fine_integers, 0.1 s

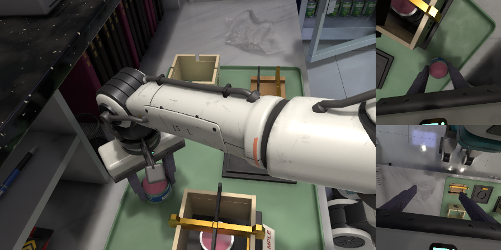R 318 -194 327, 0 0 -100, 0 100 0, 128. L 608 292 35, 8 -8 -99, 74 67 0, 55. Base. Camera 430 560 529, 21 -65 -73, -97 -20 -11
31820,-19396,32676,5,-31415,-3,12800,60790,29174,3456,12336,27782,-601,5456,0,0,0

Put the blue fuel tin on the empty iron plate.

31792,-19379,32650,4,-31415,-3,12800,60679,29156,3656,12213,27835,-595,4458,-16,-1,1
